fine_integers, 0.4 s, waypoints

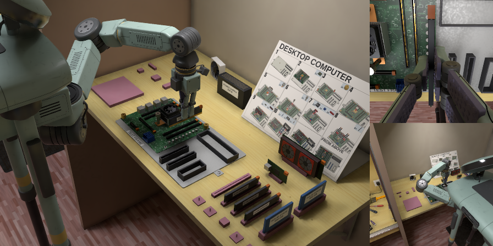R 600 -74 972, 0 -1 -100, 0 -100 1, 6. Base. Camera -71 -976 1761, 48 65 -60, 80 -59 0
59965,-7365,97181,31346,-11,38,577,0,0,0

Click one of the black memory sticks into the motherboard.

61055,7299,96234,31414,-15,-16,0,7,3,0
